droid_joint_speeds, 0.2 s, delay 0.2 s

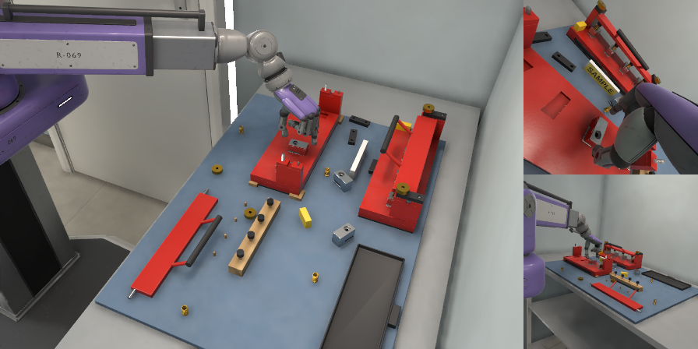R joints -39 82 108 -31 -59 44, 615 360 89, 0 -15 -99, 100 6 -1, 32, tips 15 11 122, 15 83 123, 7 34 82, -9 31 76, -18 31 67. Torso joints 668. Base. Camera 941 -473 820, -33 64 -69, 89 46 0

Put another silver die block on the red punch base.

[0.07, 0.05, 0.040, 0.01, -0.09, 0.24, 0.67, -0.002, -0.005, 0.002, 0.001, 0.005, 0.000, 0.001, 0.005, 0.003, 0.000, 0.000, 0.000, -0.001, -0.003, 0.005, 0.000, 0.000, 0.000, 0.00]
